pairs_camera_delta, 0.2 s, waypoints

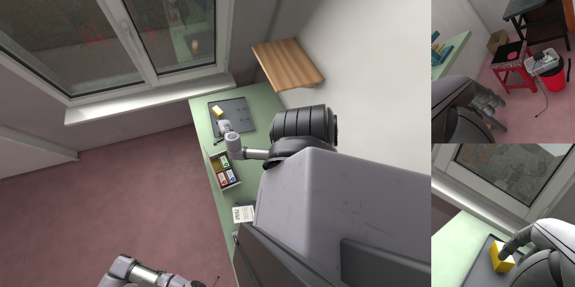R 25 -86 889, -15 12 98, -16 -98 9, 29, tips 23 21 125, 24 90 126, 5 40 64, -11 40 66, -27 37 59. L -319 656 661, -9 37 92, -78 -60 16, 96, tips 15 12 123, 26 -105 124, 5 -106 125, -16 -106 122, -40 -102 103. Base. Head -74 69. Camera 924, 0 -36 -93

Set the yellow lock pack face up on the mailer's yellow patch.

R: position x=-5 y=-40 z=+17 rotation rx=-2.3 ry=+6.1 rz=+15.1 grip=-1 thumb thumb_x=+0 thumb_y=+0 thumb_z=+0 index index_x=+0 index_y=+0 index_z=+0 middle middle_x=+0 middle_y=+0 middle_z=+0 ring ring_x=+0 ring_y=+0 ring_z=+0 little little_x=+0 little_y=+0 little_z=+0 | L: position x=+0 y=+0 z=+0 | base forward=+0 left=+0 turn_left=+0.0
